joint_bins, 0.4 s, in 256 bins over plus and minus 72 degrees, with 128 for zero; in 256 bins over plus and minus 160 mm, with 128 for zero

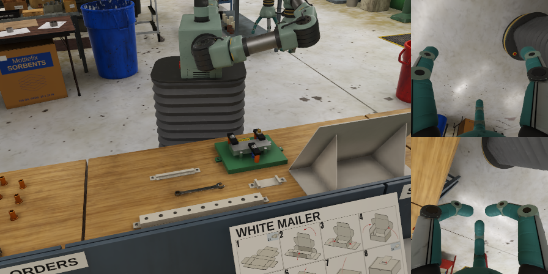R joints 105 14 -74 105 -120 133 121, 398 -6 285, 1 -1 -100, -27 96 -1, 23, tips 0 -20 133, 17 9 133, -17 10 133. L joints -10 121 5 107 -89 91 -100, 376 477 234, 0 0 -100, 0 -100 0, 142, tips 0 82 147, 71 -41 147, -71 -41 147. Torso joints 371. Base. Camera 60 -1544 788, -2 86 -52, 100 1 -3

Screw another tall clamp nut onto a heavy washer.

128 149 130 153 134 128 103 42 128 128 128 128 128 128 128 128 128 128 128 128 128 128 128 128 255 128 128 128 128 128 128 128 128 128 128 128 128 128
